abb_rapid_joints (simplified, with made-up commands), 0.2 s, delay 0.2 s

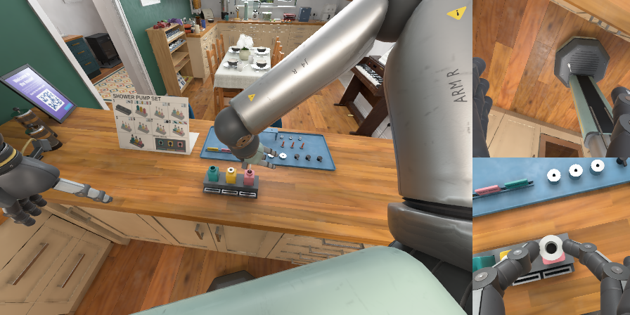R joints 129 13 -126 128 -73 -8 -45, 509 -158 1148, 49 -29 -82, -48 -88 3, 22, tips 0 -21 145, 23 87 140, 0 19 146, -23 87 141. L joints 159 61 -137 132 -84 32 -120, 376 331 1239, 0 0 -100, 0 -100 0, 126, tips 0 76 145, 23 -74 147, 0 -74 147, -23 -74 147. Torso joints 865. Base. Camera 131 -15 1590, 65 -14 -75, -22 -98 0
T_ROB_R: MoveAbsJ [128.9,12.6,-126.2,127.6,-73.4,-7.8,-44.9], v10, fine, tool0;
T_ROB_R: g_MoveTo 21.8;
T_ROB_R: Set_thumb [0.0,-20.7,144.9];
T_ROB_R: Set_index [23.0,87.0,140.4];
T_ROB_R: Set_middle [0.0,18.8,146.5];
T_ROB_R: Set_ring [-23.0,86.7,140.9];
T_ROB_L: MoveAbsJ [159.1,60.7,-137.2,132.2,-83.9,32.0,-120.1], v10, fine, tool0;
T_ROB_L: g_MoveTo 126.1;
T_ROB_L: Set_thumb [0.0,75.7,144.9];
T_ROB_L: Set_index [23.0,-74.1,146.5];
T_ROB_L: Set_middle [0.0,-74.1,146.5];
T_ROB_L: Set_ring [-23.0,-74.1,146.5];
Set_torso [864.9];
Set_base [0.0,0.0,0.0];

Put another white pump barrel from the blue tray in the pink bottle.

T_ROB_R: MoveAbsJ [122.5,9.5,-129.2,126.6,-72.7,-14.1,-41.2], v150, fine, tool0;
T_ROB_R: g_MoveTo 7.1;
T_ROB_R: Set_thumb [0.0,-16.4,143.4];
T_ROB_R: Set_index [23.0,86.7,140.6];
T_ROB_R: Set_middle [0.0,11.2,144.1];
T_ROB_R: Set_ring [-23.0,86.5,140.1];
T_ROB_L: MoveAbsJ [159.1,60.7,-137.2,132.2,-83.9,32.0,-120.0], v10, fine, tool0;
Set_base [0.0,-0.2,0.0];
